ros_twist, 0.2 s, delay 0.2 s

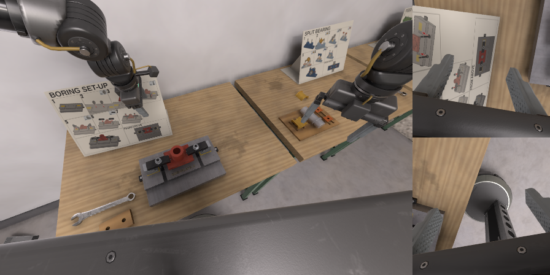R 335 -371 314, 0 0 -100, -64 -77 0, 110. L 559 175 245, 26 -5 -96, -96 -7 -26, 70. Base. Camera 121 -7 642, 55 -7 -83, -12 -99 0

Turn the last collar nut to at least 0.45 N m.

right_twist: {linear: {x: 0.000, y: 0.000, z: 0.000}, angular: {x: 0.00, y: 0.00, z: 0.00}}
right_gripper: {position: 0.110}
left_twist: {linear: {x: 0.000, y: 0.000, z: 0.000}, angular: {x: 0.00, y: 0.00, z: 0.00}}
left_gripper: {position: 0.070}
cmd_vel: {linear: {x: 0.000, y: 0.000}, angular: {z: 0.00}}
